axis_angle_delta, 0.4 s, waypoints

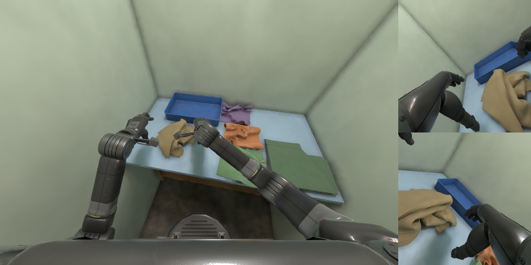R 500 7 143, 22 3 -97, 97 10 23, 85, tips 15 -3 124, 21 96 125, 4 98 125, -12 97 122, -28 97 106. L 466 230 202, 42 0 -91, -91 0 -42, 96, tips 15 12 123, 21 -106 124, 4 -106 125, -13 -107 122, -28 -104 102. Base. Head 0 50. Camera 69 1 665, 64 0 -77, 0 -100 0

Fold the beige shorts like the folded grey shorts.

right position: 1.0 0.8 -2.3; rotation: 0.11 -0.60 -0.80 3.4; gripper: 6.7; thumb: 0.0 0.7 0.0; index: 0.0 -0.7 0.0; middle: 0.0 -0.6 0.0; ring: 0.0 -0.7 0.0; little: 0.1 -0.6 0.3
left position: 0.0 0.0 0.0
base: 0.0 0.0 0.0
head: 0.1 0.0
